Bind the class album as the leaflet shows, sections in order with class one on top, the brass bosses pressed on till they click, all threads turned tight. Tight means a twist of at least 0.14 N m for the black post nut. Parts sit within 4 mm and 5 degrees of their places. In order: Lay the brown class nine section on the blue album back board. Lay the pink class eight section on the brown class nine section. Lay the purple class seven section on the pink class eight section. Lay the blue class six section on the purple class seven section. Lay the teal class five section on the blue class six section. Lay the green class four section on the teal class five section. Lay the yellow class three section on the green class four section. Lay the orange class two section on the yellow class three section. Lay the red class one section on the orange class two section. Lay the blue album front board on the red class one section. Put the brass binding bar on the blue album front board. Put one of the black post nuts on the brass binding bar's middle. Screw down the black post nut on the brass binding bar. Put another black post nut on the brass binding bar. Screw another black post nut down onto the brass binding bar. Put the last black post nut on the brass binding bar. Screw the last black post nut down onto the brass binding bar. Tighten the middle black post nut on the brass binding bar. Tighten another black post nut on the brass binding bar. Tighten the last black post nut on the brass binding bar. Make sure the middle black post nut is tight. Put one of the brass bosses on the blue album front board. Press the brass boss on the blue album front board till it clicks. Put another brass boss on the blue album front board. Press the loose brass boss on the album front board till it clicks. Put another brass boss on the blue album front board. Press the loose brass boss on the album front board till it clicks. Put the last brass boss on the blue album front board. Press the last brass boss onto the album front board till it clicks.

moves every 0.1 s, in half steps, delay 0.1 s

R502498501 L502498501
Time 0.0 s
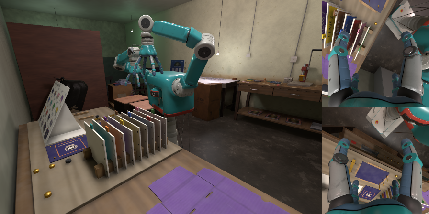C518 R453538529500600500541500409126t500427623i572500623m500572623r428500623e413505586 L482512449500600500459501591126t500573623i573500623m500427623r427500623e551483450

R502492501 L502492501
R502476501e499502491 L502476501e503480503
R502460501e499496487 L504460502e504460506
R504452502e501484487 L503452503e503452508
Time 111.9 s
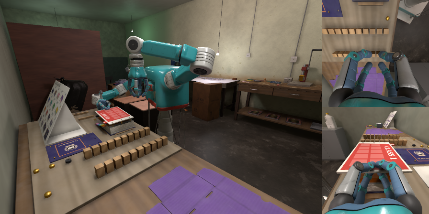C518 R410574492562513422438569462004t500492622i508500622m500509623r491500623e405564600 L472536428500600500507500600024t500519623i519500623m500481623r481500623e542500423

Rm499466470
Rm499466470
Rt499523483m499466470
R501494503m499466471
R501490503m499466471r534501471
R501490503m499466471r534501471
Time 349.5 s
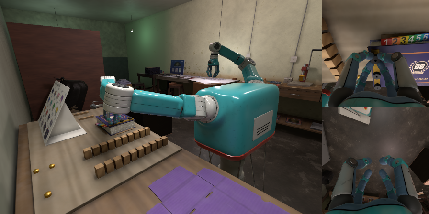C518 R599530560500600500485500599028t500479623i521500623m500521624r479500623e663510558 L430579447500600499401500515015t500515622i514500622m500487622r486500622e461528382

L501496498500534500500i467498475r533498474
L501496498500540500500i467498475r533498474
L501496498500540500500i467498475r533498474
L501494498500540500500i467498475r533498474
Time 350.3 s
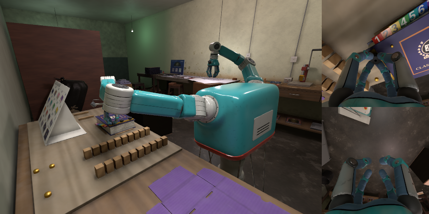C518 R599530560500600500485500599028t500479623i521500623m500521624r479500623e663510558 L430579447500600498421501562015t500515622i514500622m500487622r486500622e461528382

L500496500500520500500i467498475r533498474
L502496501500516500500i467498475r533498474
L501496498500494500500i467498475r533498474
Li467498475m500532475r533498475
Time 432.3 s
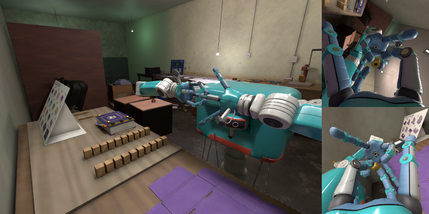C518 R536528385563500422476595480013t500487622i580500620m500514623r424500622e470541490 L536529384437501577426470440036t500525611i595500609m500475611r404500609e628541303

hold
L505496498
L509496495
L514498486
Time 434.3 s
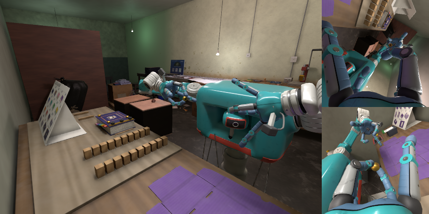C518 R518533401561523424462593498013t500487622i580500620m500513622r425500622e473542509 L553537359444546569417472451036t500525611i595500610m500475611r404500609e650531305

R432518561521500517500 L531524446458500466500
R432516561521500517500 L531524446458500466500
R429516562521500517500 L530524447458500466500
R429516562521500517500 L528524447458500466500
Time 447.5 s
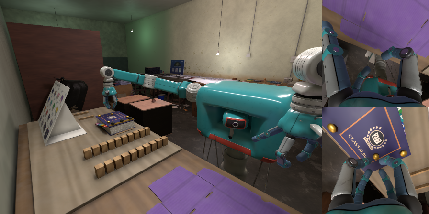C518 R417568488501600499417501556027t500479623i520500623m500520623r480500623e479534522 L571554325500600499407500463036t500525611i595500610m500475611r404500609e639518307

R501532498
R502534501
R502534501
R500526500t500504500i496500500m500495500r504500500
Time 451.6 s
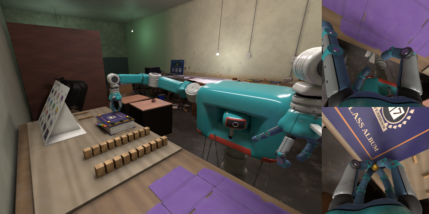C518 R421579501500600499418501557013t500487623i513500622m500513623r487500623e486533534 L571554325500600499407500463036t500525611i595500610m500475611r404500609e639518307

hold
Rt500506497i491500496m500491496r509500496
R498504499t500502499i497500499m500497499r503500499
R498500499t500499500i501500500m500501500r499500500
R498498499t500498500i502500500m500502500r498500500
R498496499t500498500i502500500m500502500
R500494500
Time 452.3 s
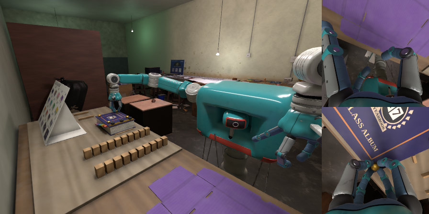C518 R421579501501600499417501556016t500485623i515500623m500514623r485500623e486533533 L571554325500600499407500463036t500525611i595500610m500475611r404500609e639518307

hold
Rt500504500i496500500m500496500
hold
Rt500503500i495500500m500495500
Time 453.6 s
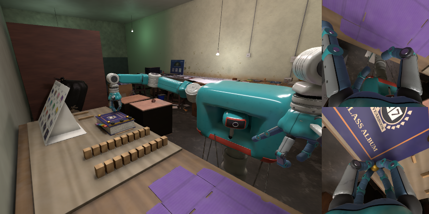C518 R421579501501600499417501556011t500487622i511500622m500512622r486500622e486533533 L571554325500600499407500463036t500525611i595500610m500475611r404500609e639518307

R501504503m500472479r528500481
R499506502t500520486i473500480m500471478r528500480
R500508500t500522485i471500478m500470477r530500478
R502510501t500524483i469500475m500467473r532500475
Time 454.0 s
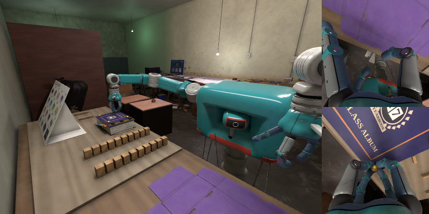C518 R421579501500600499417501556011t500488622i511500622m500512622r487500622e486533533 L571554325500600499407500463036t500525611i595500610m500475611r404500609e639518307

R502512501m500467474
hold
hold
R499514502
R499516502
R499518502
R499520502
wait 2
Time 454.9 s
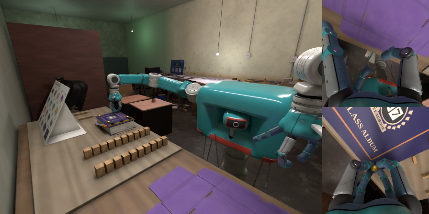C518 R421579501500600499418501557011t500488622i511500622m500512622r487500622e486533533 L572554325500600499407500463036t500525611i595500610m500475611r404500609e639518307

R499510502t500513493i482500489m500481489r518500489
R499500502t500500501i499500500m500499500r501500500
R499494502t500498500i501500500m500501500r499500500
R502490501t500498500i502500500m500502500r498500500
R502482501t500498499i502500499m500503499r498500499
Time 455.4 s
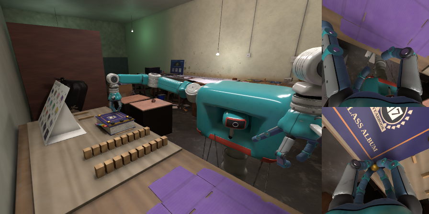C518 R421579501501600499417501556016t500485623i513500623m500514623r484500623e486533533 L571554325500600499407500463036t500525611i595500610m500475611r404500609e639518307

R502474501
R500472500
R500472500t500498500i504500500m500503500r498500500
R500472500t500497501i505500501m500503501r498500501
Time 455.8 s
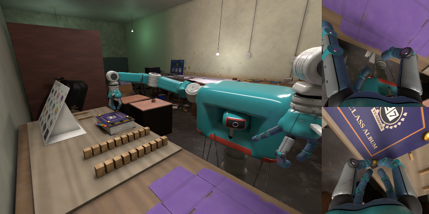C518 R421575501500600499417501557019t500484622i514500622m500516622r483500622e486532533 L571554325500600499407500463036t500525611i595500610m500475611r404500609e639518307

R502476501m500503501r498500501
R502484501t500498501i503500501r498500501
Rm500502501
Rt500499500
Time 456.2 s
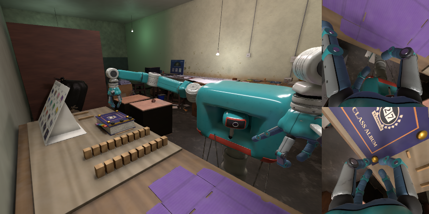C518 R421570501501600499417501556025t500481623i519500623m500519623r481500623e485531532 L571554325500600499407500463036t500525611i595500610m500475611r404500609e639518307

hold
R502500501
R502508501
R504518502
R504526502
R502526501
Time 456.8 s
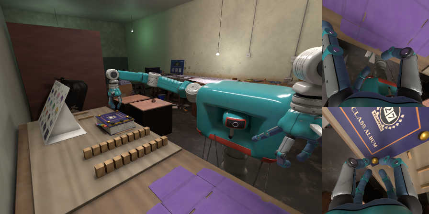C518 R421573501501600499417501556027t500480623i520500623m500520623r480500623e485532532 L571554325500600499407500463036t500525611i595500610m500475611r404500609e639518307

R502524501
R502518501t500504500i497500500m500495500r504500500
R501514503t500505500i496500500
R502508501t500505500i496500500m500494500r505500500
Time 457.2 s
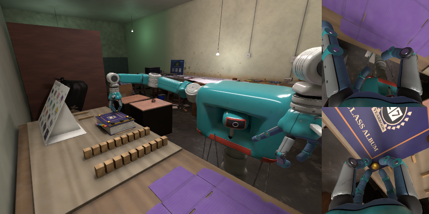C518 R421578501501600499417501556025t500481623i519500623m500519623r481500623e486533533 L571554325500600499407500463036t500525611i595500610m500475611r404500609e639518307

R502504501t500505500i495500500m500494500r505500500
R502504501501498498500t500505500i495500500r505500500
Rt500501500i495500500m500494500r505500500
Rt500502499i498500499m500497499r503500499
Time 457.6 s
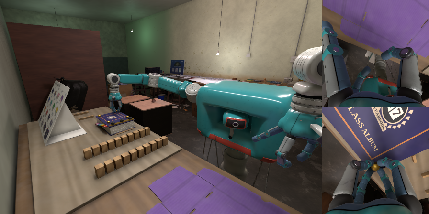C518 R421579501500600499417500556015t500486624i515500623m500515624r486500624e486533533 L571554325500600499407500463036t500525611i595500610m500475611r404500609e639518307

Rt500506497i493500496m500491496r508500496
Rt500510495i488500493m500487493r512500493
Rt500511494i487500492m500486492r513500492
Ri488500494
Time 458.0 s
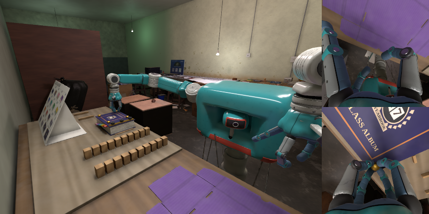C518 R421579501500600500417501556013t500487623i513500623m500513623r487500623e486533533 L571554325500600499407500463036t500525611i595500610m500475611r404500609e639518307

Rt500509495i488500494m500487493
hold
R500502500t500507497i491500496m500490496r509500496
Rt500502499i497500499m500497499r503500499
R500500500t500499500i501500500m500501500r499500500
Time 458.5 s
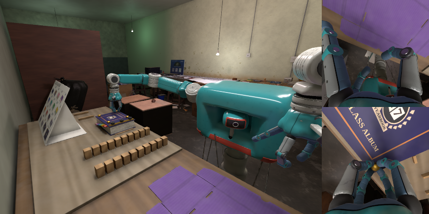C518 R421579501501600499417501556013t500487623i513500623m500513623r487500622e486533533 L571554325500600499407500463036t500525611i595500610m500475611r404500609e639518307

R500498500t500498500i502500500m500502500r498500500
R500494500t500498500i503500500m500503500r498500500
R500492500e501492498
R502490501i501500500
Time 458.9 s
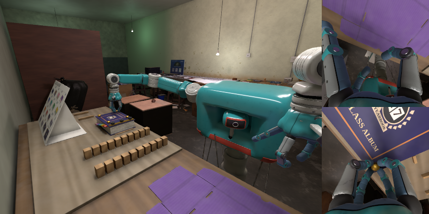C518 R421579501501600500417501556017t500485623i515500623m500515623r485500623e486533533 L571554325500600499407500463036t500525611i595500610m500475611r404500609e639518307

hold
Rt500499500
Rt500504500i496500500m500496500r504500500
R500498500t500505500m500495500r505500500
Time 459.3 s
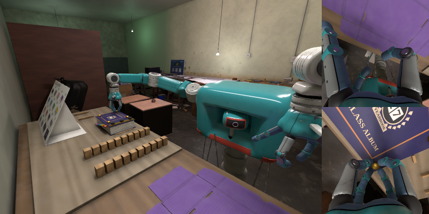C518 R421578501501600500417501556019t500484623i516500623m500516623r484500623e486532533 L571554325500600499407500463036t500525611i595500610m500475611r404500609e639518307

Rt500505500i495500500r505500500
Rt500501499i499500499m500499499r502500499
Rt500511494i486500492m500485491r516500491
Rt500509495i488500494m500487493r513500493
Rt500505497i494500497m500493497r508500496
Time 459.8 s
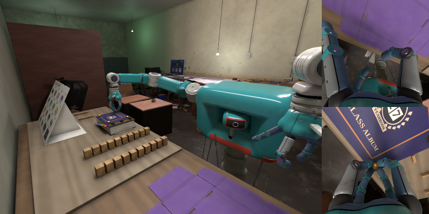C518 R421578501501600500417501556012t500488623i512500622m500513622r488500623e486532533 L571554325500600499407500463036t500525611i595500610m500475611r404500609e639518307

Ri496500498m500495498
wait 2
R500502500
R502506501
R502510501
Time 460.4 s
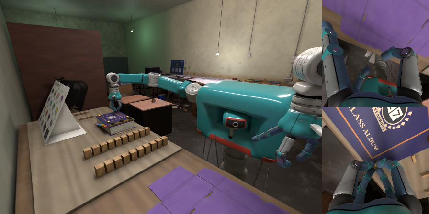C518 R421578501501600500417501556009t500489622i511500622m500511622r489500622e486532533 L571554325500600499407500463036t500525611i595500610m500475611r404500609e639518307

R500512500
R500516500
hold
R500518500
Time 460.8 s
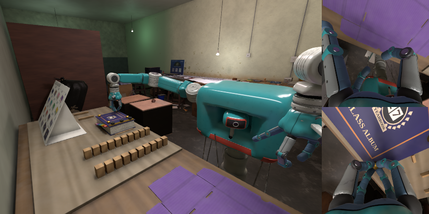C518 R421578501500600499417501556010t500489622i512500622m500512622r489500622e486532533 L572554325500600499407500463036t500525611i595500610m500475611r404500609e639518307

hold
R500516500
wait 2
R500510500t500502499i498500499m500497499r504500498
R500504500t500499500i499500500m500499500r501500500
R500500500t500498500i501500500m500501500r498500500
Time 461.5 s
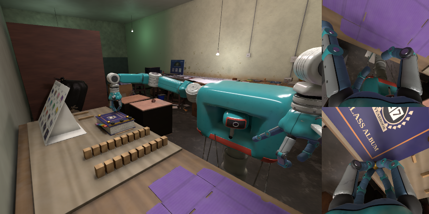C518 R421578501500600499417501556010t500489622i512500622m500512622r489500622e486532533 L572554325500600499407500463036t500525611i595500610m500475611r404500609e639518307

R500494500t500497500i503500500m500503500r497500500
R500486500t500496500i504500500m500504500r496500500
R502478501m500504500
R502472501t500497501i503500501r496500501
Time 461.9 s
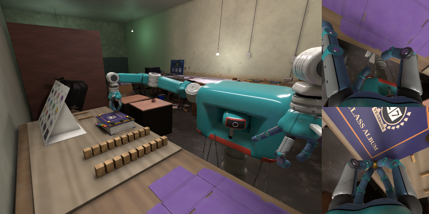C518 R421577501501600499417501556017t500485622i515500622m500515622r485500622e486532533 L571554325500600499407500463036t500525611i595500610m500475611r404500609e639518307

R502466501t500495501i506500501m500506501r494500500
R506458496t500487501i514500501m500514501r486500500
R514452486t500486500i514500501m500514501r486500500
R537458461t500490500
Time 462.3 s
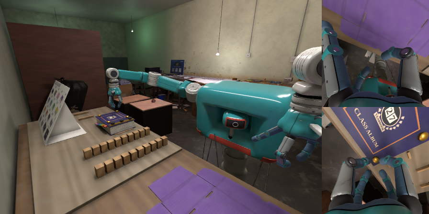C518 R422569500501600499417501556035t500475623i524500623m500524623r476500623e485531532 L571554325500600499407500463036t500525611i595500610m500475611r404500609e639518307

R561468441
R572476430
R575480427
R573482426i501500500
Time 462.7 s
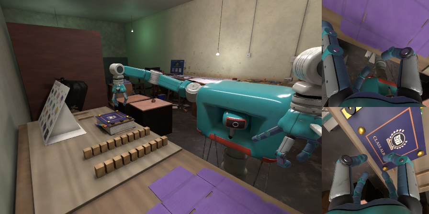C518 R435563487501600500417501556050t500468623i531500623m500531623r468500623e487528533 L571554325500600499407500463036t500525611i595500610m500475611r404500609e639518307

R573482426
R573482426
R573482426e486496477
R573482426
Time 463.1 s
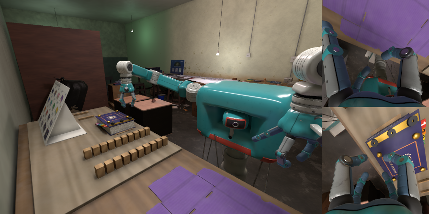C518 R450560471501600500417501556050t500468623i532500623m500531623r468500623e486528532 L571554325500600499407500463036t500525611i595500610m500475611r404500609e639518307

R573482426
R573482426500500500500
R572482430e475494449
R568482433e480486449
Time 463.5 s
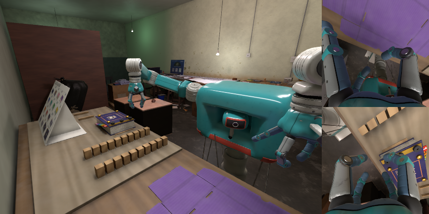C518 R466556455500600500417500556050t500468623i532500623m500531623r468500623e481528523 L571554325500600499407500463036t500525611i595500610m500475611r404500609e639518307

R564484438e485480453
R550488451e491478459
R533490466
R518494483
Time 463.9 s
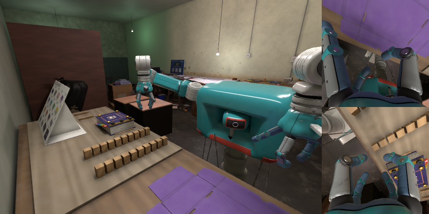C518 R478553443501600500417500556050t500468623i532500623m500531623r468500623e478524513 L571554325500600499407500463036t500525611i595500610m500475611r404500609e639518307

hold
R502498501
hold
hold
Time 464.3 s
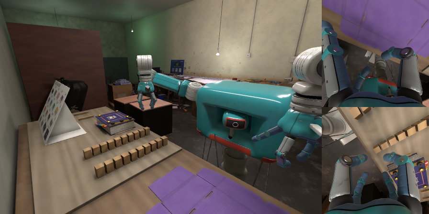C518 R479553442501600500417501556050t500468623i532500623m500531623r468500623e477523510 L571554325500600499407500463036t500525611i595500610m500475611r404500609e639518307

hold
hold
hold
hold
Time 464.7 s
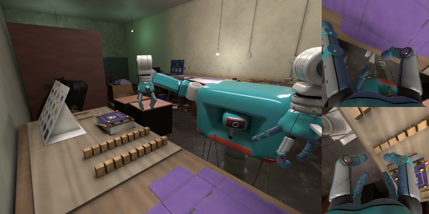C518 R479553442501600500417501556050t500468623i532500623m500531623r468500623e477523510 L571554325500600499407500463036t500525611i595500610m500475611r404500609e639518307

done
